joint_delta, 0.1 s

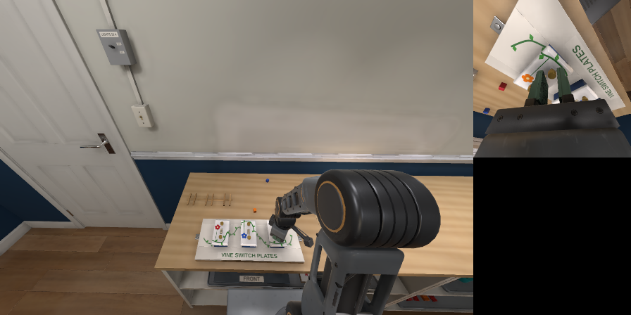R joints 1 11 140 0 29 123, 351 -4 88, 0 0 -100, -83 56 0, 20. Torso joints 488. Base. Camera 27 167 730, 80 0 -60, 1 -100 0

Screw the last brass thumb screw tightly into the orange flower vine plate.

R500500500499500227500 B500500500
